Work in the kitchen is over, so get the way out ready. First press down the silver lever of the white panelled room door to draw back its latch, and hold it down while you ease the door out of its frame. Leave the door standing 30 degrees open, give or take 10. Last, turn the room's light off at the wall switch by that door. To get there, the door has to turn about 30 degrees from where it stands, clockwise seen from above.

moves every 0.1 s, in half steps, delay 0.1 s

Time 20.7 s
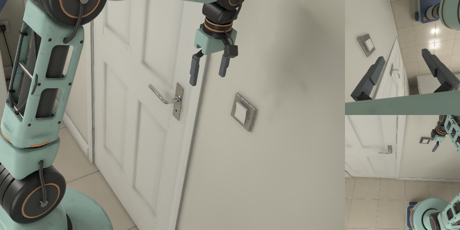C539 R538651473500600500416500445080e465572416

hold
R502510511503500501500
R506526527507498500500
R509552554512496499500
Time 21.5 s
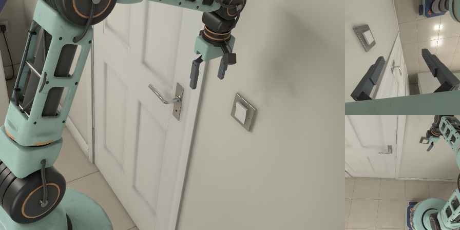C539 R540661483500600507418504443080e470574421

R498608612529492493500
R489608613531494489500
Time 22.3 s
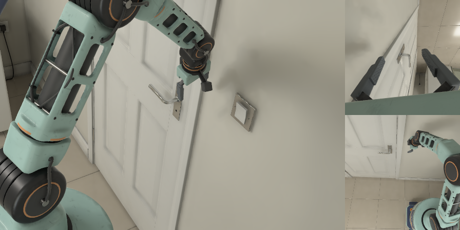C539 R535693517512591539425534444080e479582435

R444576578532504465500
R440572576531506463500
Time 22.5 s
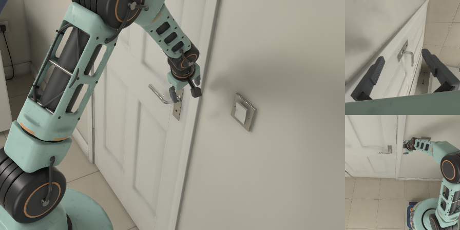C539 R531700524520586547428545448079e480584439

R436570574529508461500
R431568577527508458500
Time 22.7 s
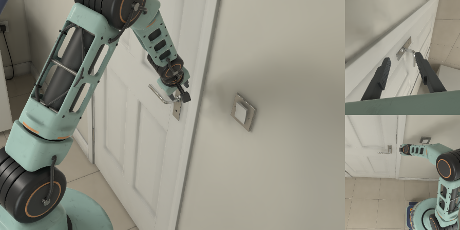C539 R525707532531578555433558454046e480588446

R429566581523510456500
R427562582522512454500e433582634
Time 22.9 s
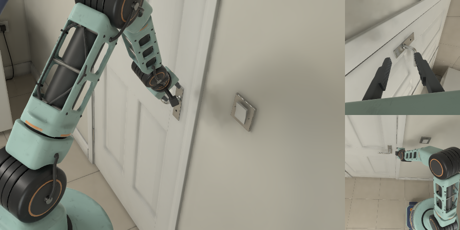C539 R522711536538572558437566459046e479591451

R427560582521514452500e423594633
R432556579520516453500e418608629
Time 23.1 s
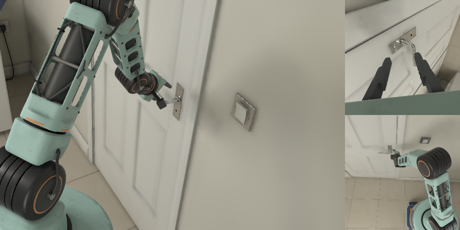C539 R516717543547564561444575465046e474596461

R430556582517518453500e407620624
R434552585515518454500e408624611
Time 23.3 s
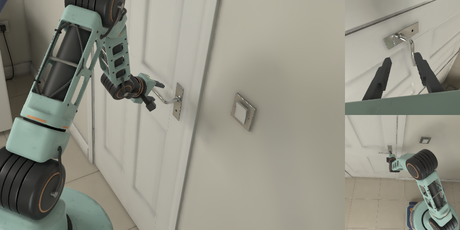C539 R511721549557554562453583471046e468604471

R444548583513516458500
R460542570511514466500
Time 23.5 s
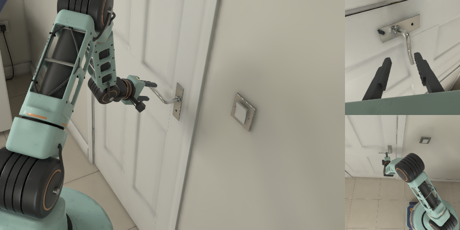C539 R506725556566544561462590477046e461613480

R474532555507512474500
R487524538505508482500
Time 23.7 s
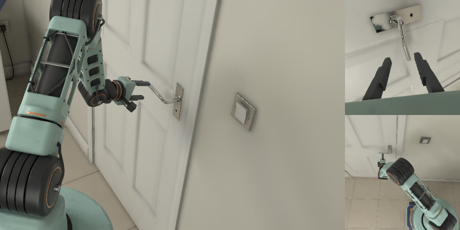C539 R502729562572535560471594481046e455622486

R496514522
hold
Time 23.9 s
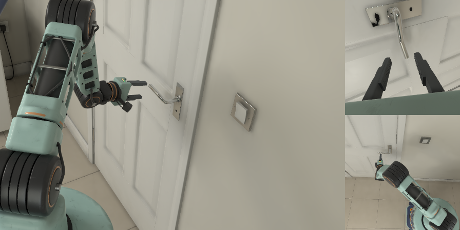C539 R500732566576529558477596484046e451630490

hold
hold
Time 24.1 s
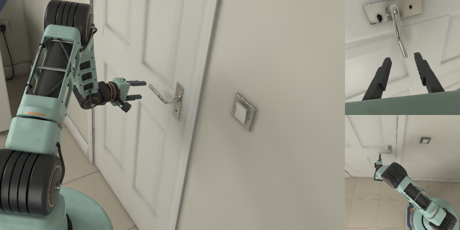C539 R500732566577528558477596484046e451630490

R504502502
R523508516
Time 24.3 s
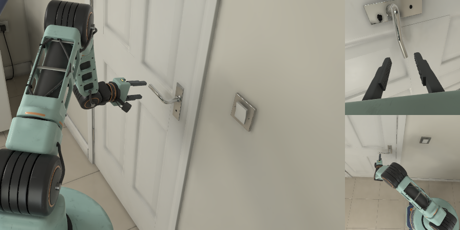C539 R500732567577527558478596484046e451631490

R544516531
R562524543
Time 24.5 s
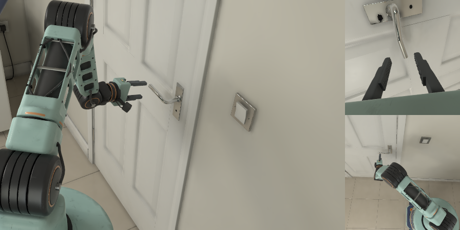C539 R501732567577527558478596484046e451631491

R570526547e539548512
R561522541e535544510
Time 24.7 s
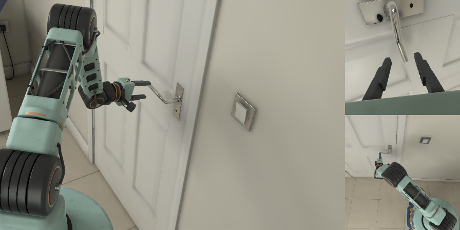C539 R507735571577527558478596484046e454636492

R548516533500500500460e532536508
R529510522500500500460
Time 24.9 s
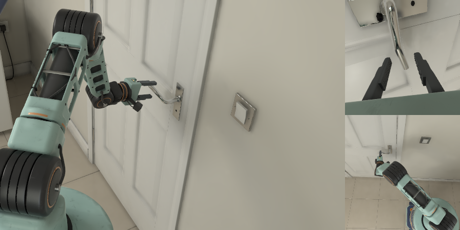C539 R511736574577527558478596484046e456638493

R518504512500500500460
R509502506
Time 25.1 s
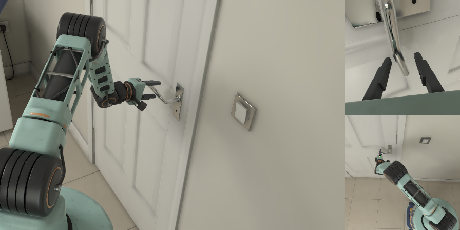C539 R514737576577527558478596484046e458640493

R504502502500500500500
R502498499500500500465
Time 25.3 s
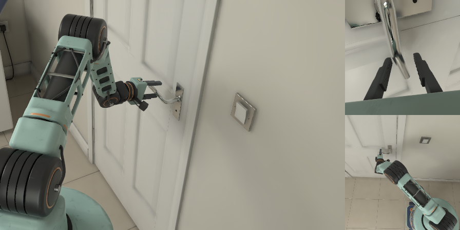C539 R514738577577528558478596484035e458641493

R499502498
hold
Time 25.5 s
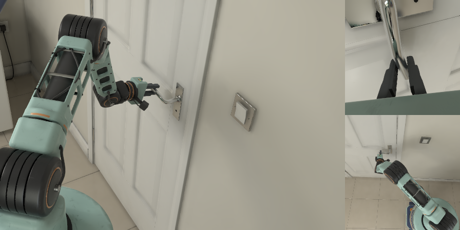C539 R515737577577527558478596484017e459641493

hold
hold
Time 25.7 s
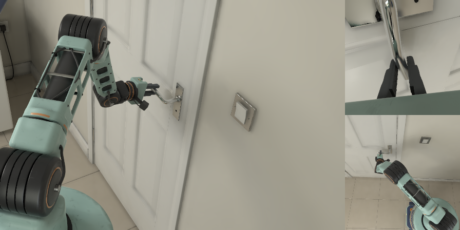C539 R515737577577528558478596483017e458641493

hold
R501518497491500494500
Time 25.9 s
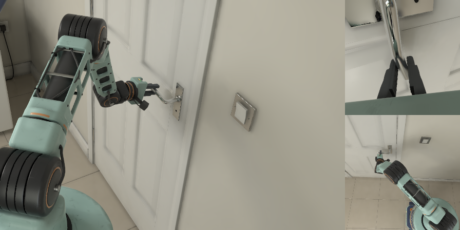C539 R515737577577528558478596483017e458640493

R501534494480500487500
R503550491467500479500
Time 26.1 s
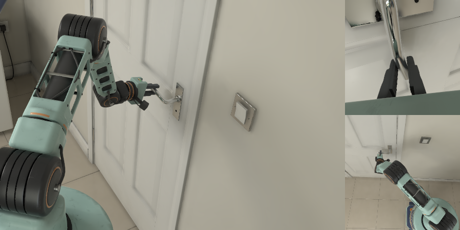C539 R515737577577527558479596482016e458641493

R507560486460502476500
R511564481459502474500
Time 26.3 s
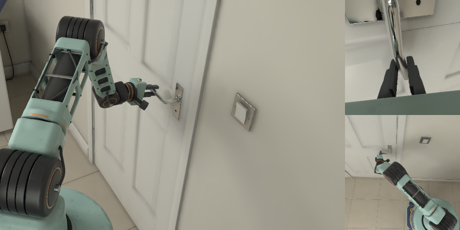C539 R515740577579527555487595471016e455645495

R513562477459502474500
R518560473457502476500
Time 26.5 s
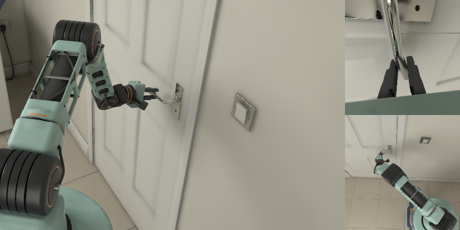C539 R515742576581527552493593463016e454646495

R522556468457502476500e492552510
R522552464457504476500e496548508
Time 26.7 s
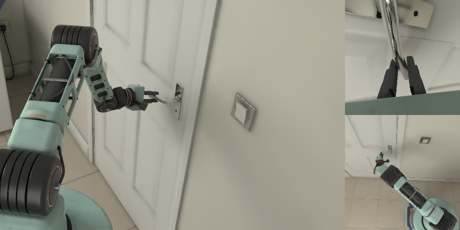C539 R516746575583527549500588452017e453650496

R519548463460502476500e494544506
R514538467470504484500e496534505
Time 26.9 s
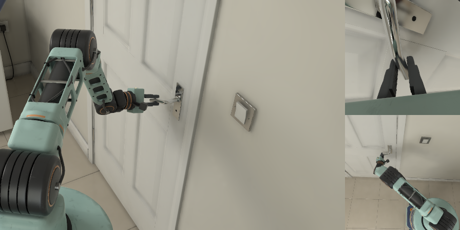C539 R517748573585526546507581442017e452653497

R506530472
R493522471494506499500
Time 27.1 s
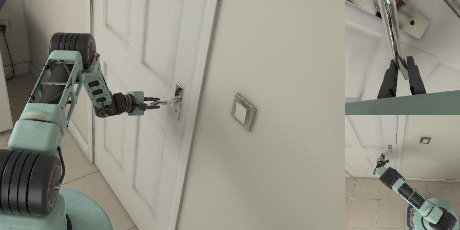C539 R518751571587524543512573433017e451656497

R478520467498508501500
R456520455501512502500
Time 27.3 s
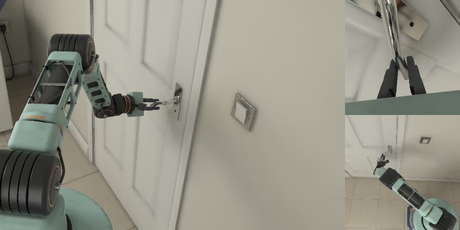C539 R517751571587524542513572432017e450656497

R435520445501516502500
R413520438501520502500
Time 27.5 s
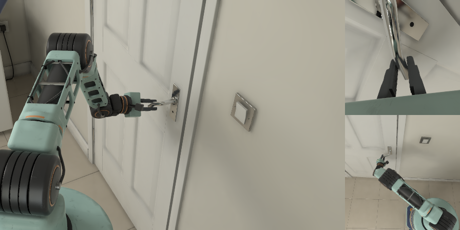C539 R513751569589524540511572432017e447655497

R395518433502524503500
R380516435506526506500
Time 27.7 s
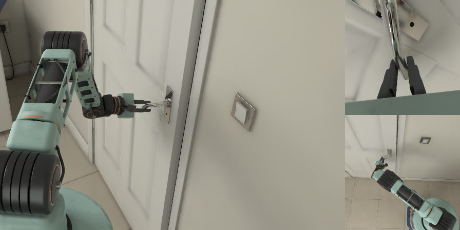C539 R508751566590524536508572431017e445655497

R369510440513528508500e441498498
R361502453525528512500e442494495
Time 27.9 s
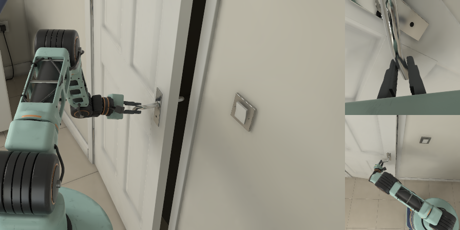C539 R499751561592524531504572431017e440654497

R356492464536528514500e441492494
R354486475544526516500
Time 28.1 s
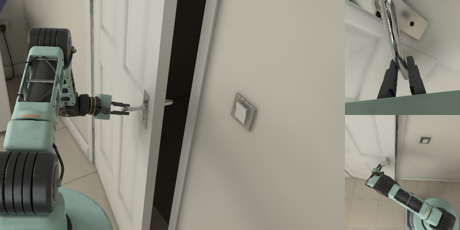C539 R489750558594525525498575434017e435653497

R354482479548526514500
R356480485549526513500
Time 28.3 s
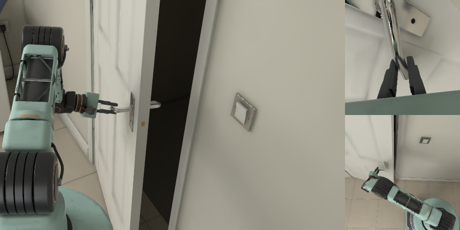C539 R475748555594527520489583445017e428651496

R359478490548526511500
R367476495550524510500
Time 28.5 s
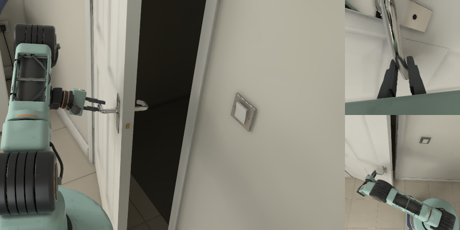C539 R467746555595527518484587453017e426651495

R376474498550522507500
R391472503549520506500
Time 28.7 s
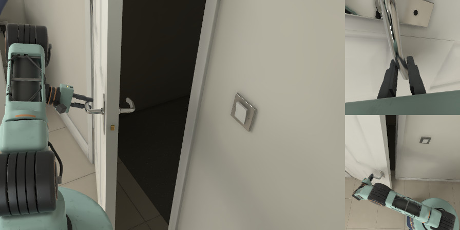C539 R456744554595528515479591465016e421651494

R408472503547516505500
R430478503538512503500
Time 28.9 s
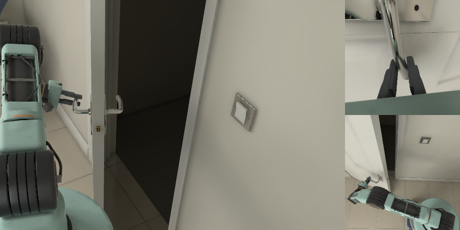C539 R447741554595528513475594478016e416651493

R453484502528508503529
R473492503518506502500
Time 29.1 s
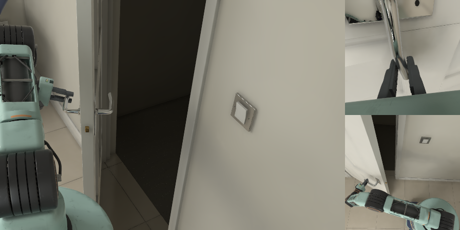C539 R441738554595527513474596489016e413651492

R489498502
hold
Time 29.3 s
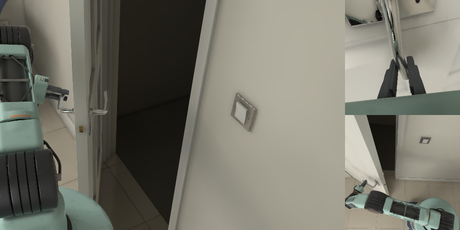C539 R438737554595527513473596494017e411651491

hold
hold
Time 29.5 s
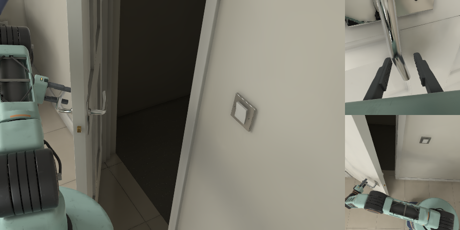C539 R437738554595528512473596497045e411651491

hold
hold
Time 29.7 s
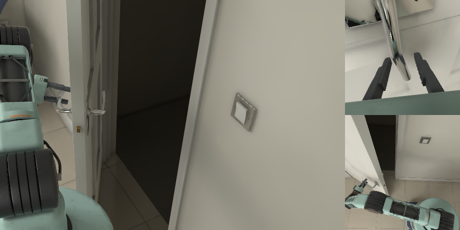C539 R437738554595528512473596497046e411651491

R480494499
R459486496
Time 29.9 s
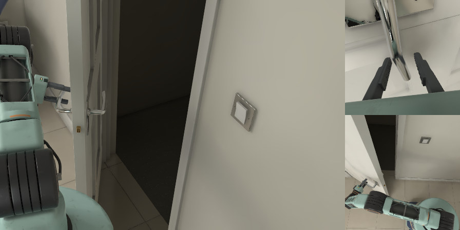C539 R437738554595527512473596497046e411651491

R431478486
R415470470
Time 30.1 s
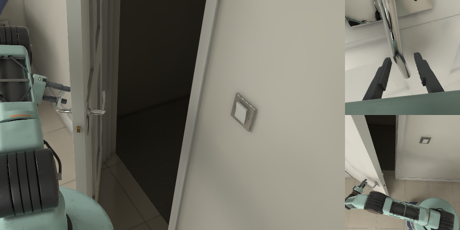C539 R435737554595528512473596497046e410651491

R420462438499498498500
R438454407
